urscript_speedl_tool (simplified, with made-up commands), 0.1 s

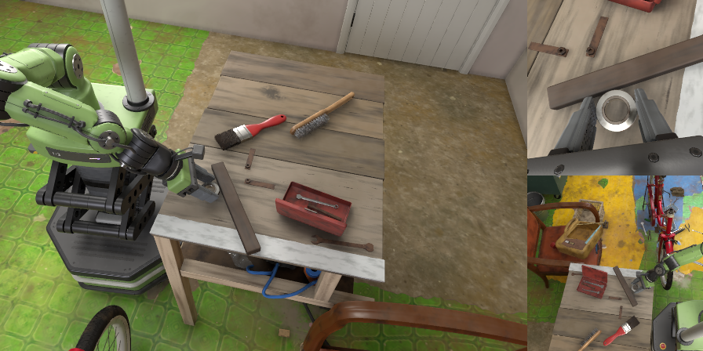R -91 763 557, 62 77 15, 23 0 -97, 48. Camera 804, 4 78 62, 100 -6 0

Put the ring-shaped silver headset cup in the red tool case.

speedl(in_tool([0.186, 0.030, 0.015, -0.31, -0.01, 0.38]), a=5)
rq_move(151)
